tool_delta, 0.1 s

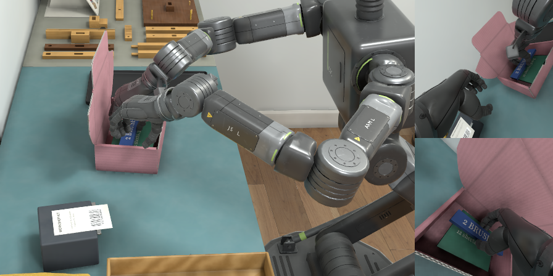R -148 878 1382, 1 99 13, -100 1 3, 27, tips 15 25 124, 24 68 125, 6 68 125, -10 42 56, -22 42 51. L -114 769 1169, -23 96 14, 82 26 -51, 40, tips 15 -19 124, 21 -74 125, 4 -75 125, -13 -75 121, -27 -77 109. Base. Camera 1722, 3 55 84, 100 -5 0

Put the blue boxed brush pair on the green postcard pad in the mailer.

R501499514500500500485t501510498i499496499m500495499r500500500l500500500 L500500500t500500500i500500500m500500500r500500500l499500500 B500500500
